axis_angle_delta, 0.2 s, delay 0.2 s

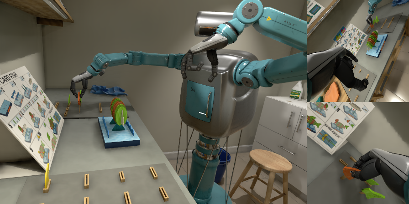R 690 -350 107, 7 -2 -100, 96 -26 7, 4, tips 15 36 125, 24 55 125, 6 55 125. L 451 266 316, 0 -1 -100, -77 64 0, 44, tips 15 -6 121, 15 -87 122, 6 -44 74. Base. Camera 903 713 399, -53 -80 -28, -85 52 9

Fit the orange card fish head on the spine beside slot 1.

right position: -0.1 0.5 4.4; rotation: 0.69 0.10 -0.72 0.1; gripper: 0.0; thumb: 0.1 0.5 -0.2; index: 0.0 -0.2 -0.1; middle: 0.0 -0.2 -0.1
left position: 0.0 0.0 0.0; gripper: 4.4; thumb: 0.0 0.0 0.0; index: 0.0 0.0 0.0; middle: 0.0 0.0 -0.1
base: 0.0 0.0 0.0
